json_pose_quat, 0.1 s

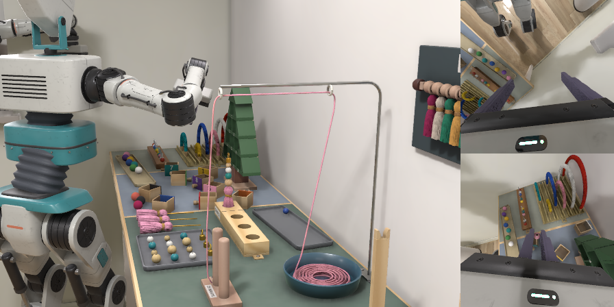R 346 -355 206, 54 39 -75, 27 -92 -29, 17. L 420 180 289, 0 0 -100, 0 100 0, 128. Base. Camera -1427 -1182 548, 91 34 -23, 35 -94 0
{"right": {"position": [0.346, -0.355, 0.206], "rotation": [0.183, -0.931, -0.084, -0.304], "gripper": 0.017}, "left": {"position": [0.420, 0.180, 0.289], "rotation": [0.001, 0.000, 1.000, 0.000], "gripper": 0.128}, "base": [0.000, 0.000, 0.000]}

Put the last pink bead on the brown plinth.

{"right": {"position": [0.387, -0.304, 0.194], "rotation": [0.191, -0.923, -0.128, -0.310], "gripper": 0.011}, "left": {"rotation": [0.000, 0.000, 1.000, 0.000]}}
